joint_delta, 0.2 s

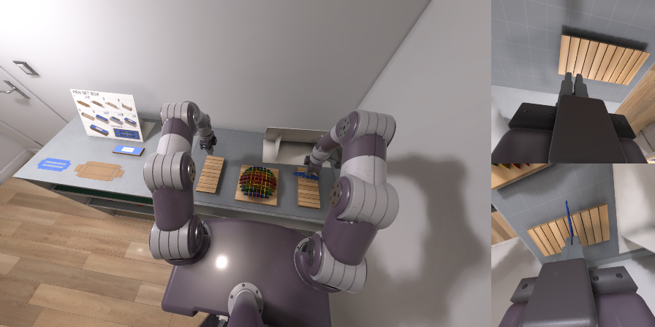R joints 8 40 23 89 -1 27 -89, 473 -247 139, 0 -1 -100, 99 -13 0, 1. L joints 11 49 24 68 -1 39 -101, 535 285 136, 0 1 -100, -100 1 0, 8. Torso joints 883. Base. Camera 13 10 866, 54 8 -84, 15 -99 0

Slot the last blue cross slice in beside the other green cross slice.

R454473509527500493695499 L500501500499500500500501 B500500500
